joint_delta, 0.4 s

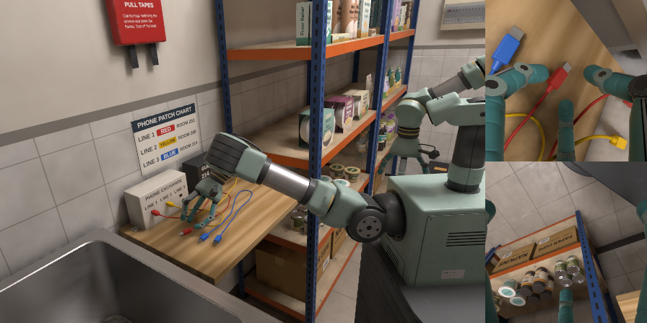R joints 160 3 -130 118 -39 63 134, 313 -9 115, 0 0 -100, 0 100 0, 142, tips 0 -82 147, 71 41 147, -71 41 147. L joints -4 120 -19 104 -137 118 97, 235 690 45, -44 57 -69, -41 55 72, 42, tips 0 29 146, 25 -14 146, -25 -15 147. Torso joints 171. Base. Camera -623 483 600, 92 3 -39, 1 -100 -6

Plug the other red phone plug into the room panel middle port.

R500500500499500500500500 L482493508474504504502492t500496500i496502500m504503500 B500500500
